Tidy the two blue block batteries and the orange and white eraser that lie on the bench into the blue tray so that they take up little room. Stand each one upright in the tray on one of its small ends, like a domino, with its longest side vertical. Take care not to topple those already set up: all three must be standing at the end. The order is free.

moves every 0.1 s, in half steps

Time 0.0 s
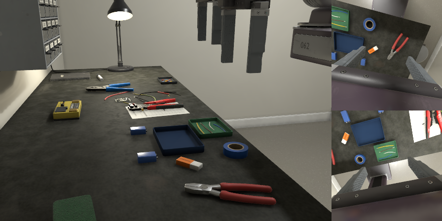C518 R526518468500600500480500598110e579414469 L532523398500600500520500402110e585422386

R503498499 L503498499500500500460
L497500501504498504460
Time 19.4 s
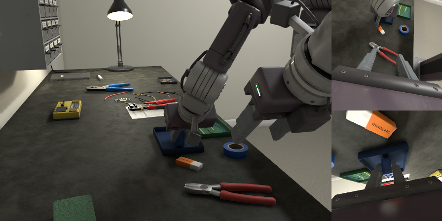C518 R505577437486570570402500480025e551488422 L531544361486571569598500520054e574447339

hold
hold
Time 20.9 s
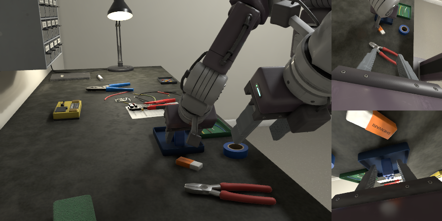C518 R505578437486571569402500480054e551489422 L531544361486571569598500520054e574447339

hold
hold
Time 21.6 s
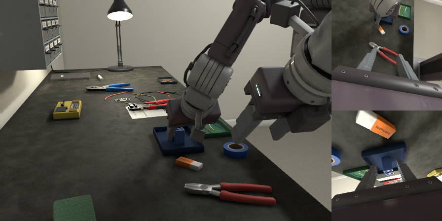C518 R506572432484571569403500477054e553485420 L531544361486571569598500520054e574447339

R513460462500474500500
R514470467500470500500
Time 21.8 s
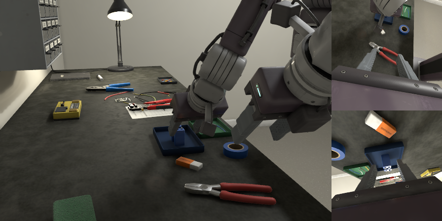C518 R507568427478571567405500469054e556479417 L531544361486571569598500520054e574447339

R515480465500468500500
R515486461500466500500
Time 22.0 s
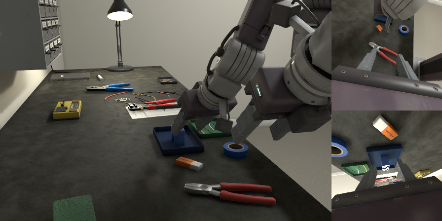C518 R509566423470570564410500457054e559473415 L531544361486571569598500520054e574447339

R516490459500466500500
R516494459500466500500
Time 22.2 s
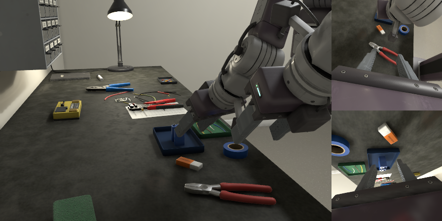C518 R510565419462570560416500446054e563470413 L531544361486571569598500520054e574447339

R515502461498468499500
R514508463498468499500
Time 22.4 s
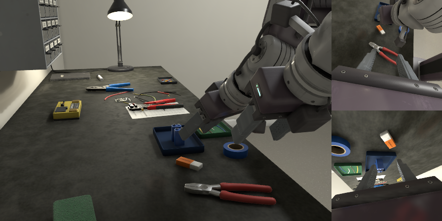C518 R512565414455571555423500436054e566468411 L531544361486571569598500520054e574447339

R509512469500466500500
R506516474500468500500
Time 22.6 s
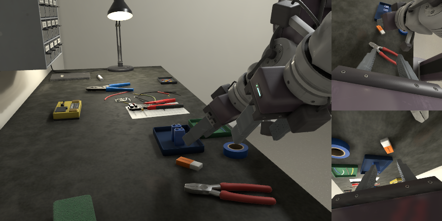C518 R513566410448570549432500427054e568467410 L531544361486571569598500520054e574447339

R504518484498474499500
R502516492498482499500
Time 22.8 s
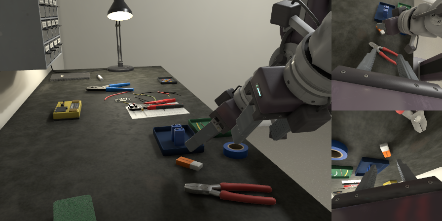C518 R513568408444571543440500420054e569467409 L531544361486571569598500520054e574447339

hold
R501502503500498500500
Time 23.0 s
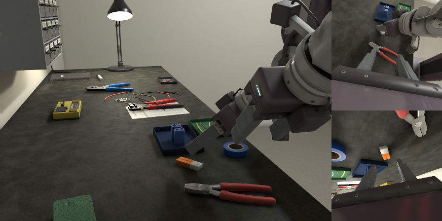C518 R513570408442571541442500418054e569467409 L531544361486571569598500520054e574447339

hold
hold
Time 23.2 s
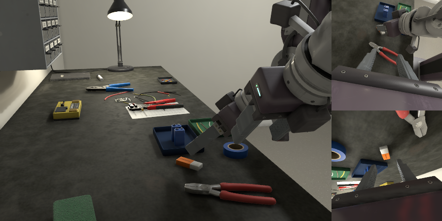C518 R513570408442571541443500418054e569467409 L531544361486571569598500520054e574447339

R495516506
R487534512
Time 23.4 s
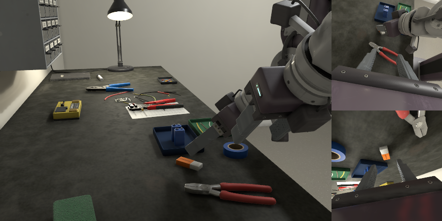C518 R512571408442571541443500418054e569468409 L531544361486571569598500520054e574447339

R485542512
R487538512
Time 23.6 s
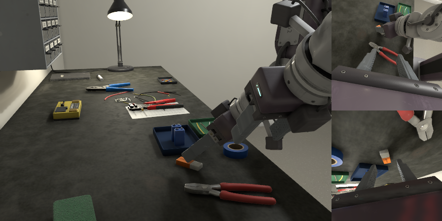C518 R511576409443571541442501418054e567473409 L531544361486571569598500520054e574447339

R491528509
R494520508
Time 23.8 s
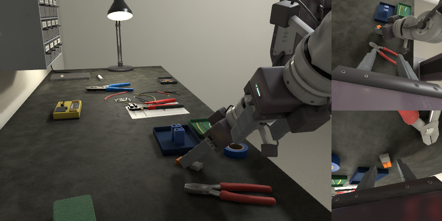C518 R509579410443571541442501418054e566476409 L531544361486571569598500520054e574447339

R497512505
R498504504
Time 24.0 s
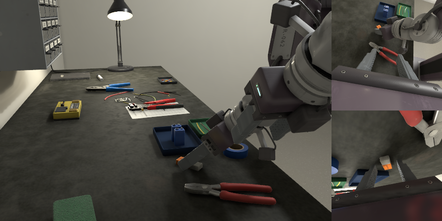C518 R509581410442571541442500418054e566477409 L531544361486571569598500520054e574447339

hold
hold
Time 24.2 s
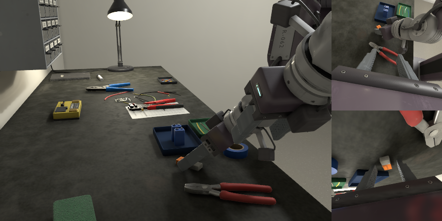C518 R509581411442571541442500418054e566477409 L531544361486571569598500520054e574447339

R502500501499500502460
R502500501499500502460
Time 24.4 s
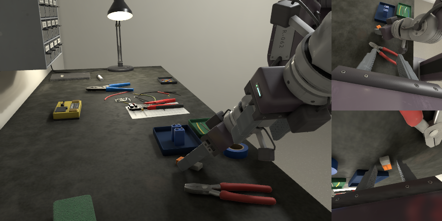C518 R509581410442571541443500418054e566478409 L531544361486571569598500520054e574447339

R501498503500500500460
R501498503500500500469
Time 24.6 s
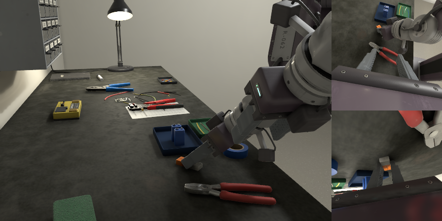C518 R509581410442571541443500418021e566478409 L531544361486571569598500520054e574447339

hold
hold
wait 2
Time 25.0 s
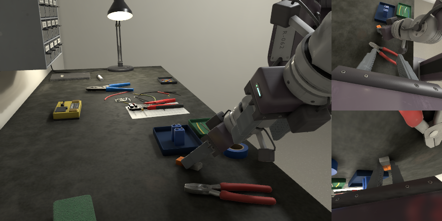C518 R509581410442571541443500418021e566478409 L531544361486571569598500520054e574447339

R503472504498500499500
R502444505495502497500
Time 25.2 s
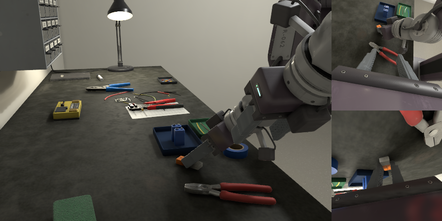C518 R509579411442571540443500418021e566475410 L531544361486571569598500520054e574447339

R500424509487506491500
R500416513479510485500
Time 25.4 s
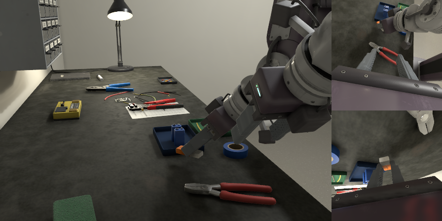C518 R509572411445574538441497419022e565466412 L531544361486571569598500520054e574447339

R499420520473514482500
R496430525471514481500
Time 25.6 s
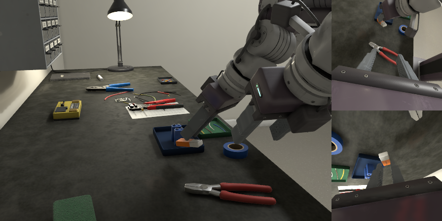C518 R509563413451581532437493422022e563454418 L531544361486571569598500520054e574447339

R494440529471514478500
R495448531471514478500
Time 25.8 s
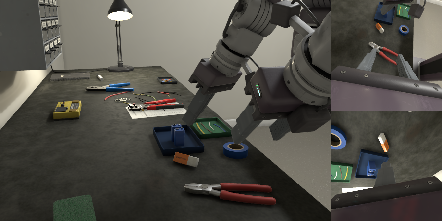C518 R508557415459588525433490426000e562445425 L531544361486571569598500520054e574447339

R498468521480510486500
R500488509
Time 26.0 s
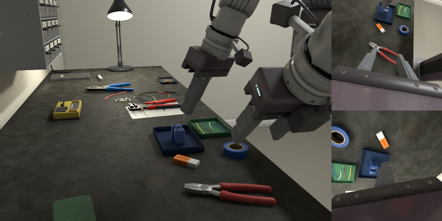C518 R507553418465592519430488430000e561440431 L531544361486571569598500520054e574447339

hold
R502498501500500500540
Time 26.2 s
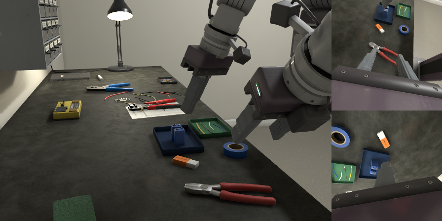C518 R507553418466592519429488430000e561440431 L531544361486571569598500520054e574447339

R504500497504498502540
R505504494509494505540
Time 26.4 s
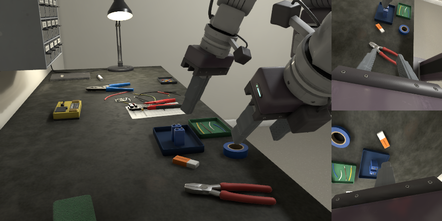C518 R508553417465592520430489430000e561440431 L531544361486571569598500520054e574447339

R510516485513488509540
R514530476519484512524
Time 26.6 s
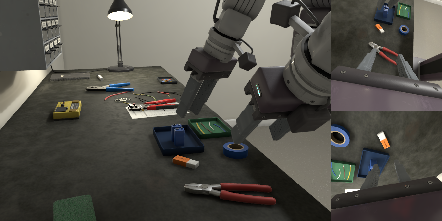C518 R508554416462590523433490426040e562442427 L531544361486571569598500520054e574447339

R516546472523482512500
R514560473525480513500
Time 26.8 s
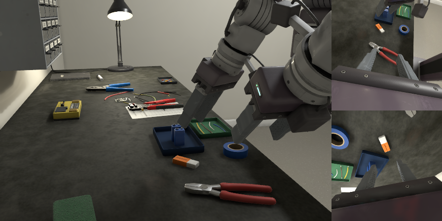C518 R510559413457586528438494422054e563448421 L531544361486571569598500520054e574447339

R507558481521482513500
R502544492515488510500
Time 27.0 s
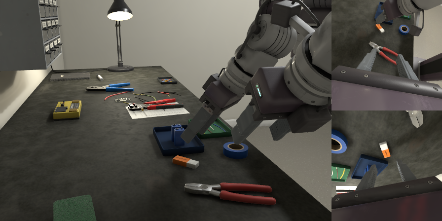C518 R511566410451581532444499417054e565456416 L531544361486571569598500520054e574447339

R501526498508492506500
hold
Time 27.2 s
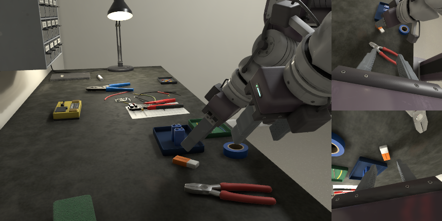C518 R510569410448579533446500416054e565460414 L531544361486571569598500520054e574447339

hold
hold
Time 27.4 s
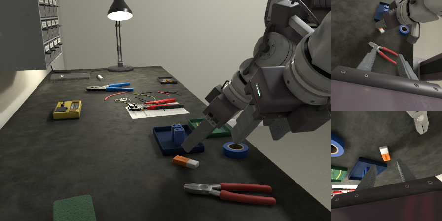C518 R511569410448579533447500415054e565460413 L531544361486571569598500520054e574447339

R499502502
R495520506
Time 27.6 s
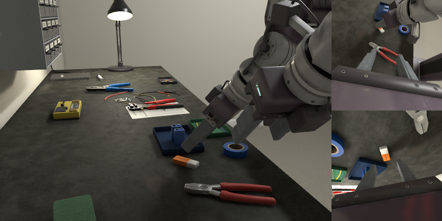C518 R510569410448579533447500415054e565461413 L531544361486571569598500520054e574447339

R488536510
R487542512
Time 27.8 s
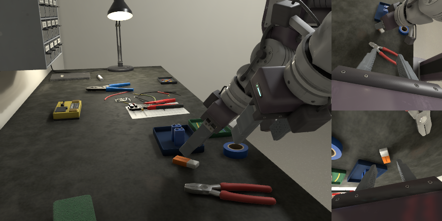C518 R509573411448579533447500415054e564464413 L531544361486571569598500520054e574447339

R488540510
R491530509
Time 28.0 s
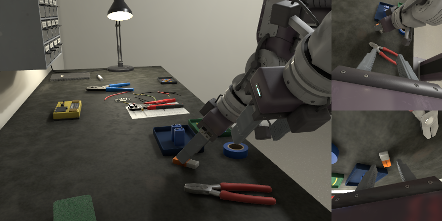C518 R508578411448579533447500415054e562468413 L531544361486571569598500520054e574447339

R495520506
R496512504
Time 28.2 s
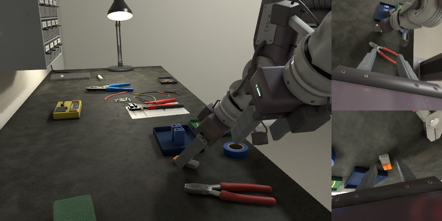C518 R507580412448579533447500415054e561471413 L531544361486571569598500520054e574447339

R498506504
hold
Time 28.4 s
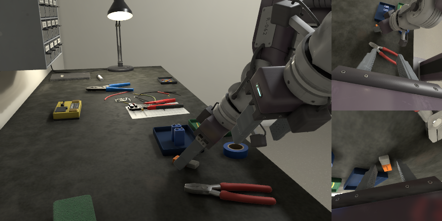C518 R506581412448579533447500415054e561472414 L531544361486571569598500520054e574447339

hold
R502498501498502499460
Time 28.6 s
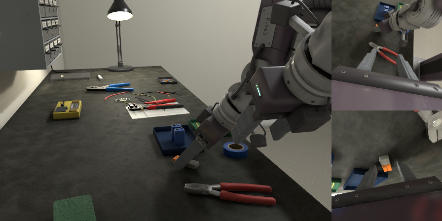C518 R506582412448579533447500415054e561472414 L531544361486571569598500520054e574447339

R502498501498502499460
R501498503500500500460
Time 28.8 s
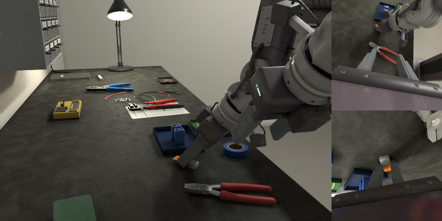C518 R506581412448579533446500416021e561471414 L531544361486571569598500520054e574447339

R501500503500500500479
hold
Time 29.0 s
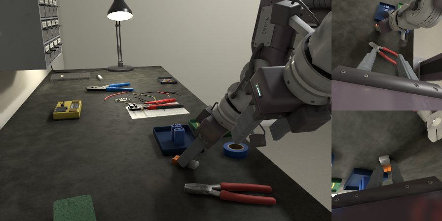C518 R506581412448579533446500416021e561472414 L531544361486571569598500520054e574447339

hold
R503474504498500499500
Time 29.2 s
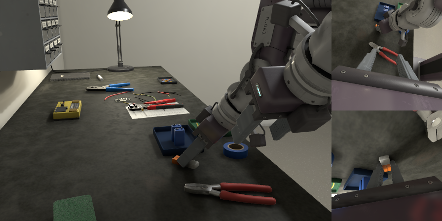C518 R506581412449579533446500416021e561472414 L531544361486571569598500520054e574447339

R502448505495502497500
R502434510485508490500
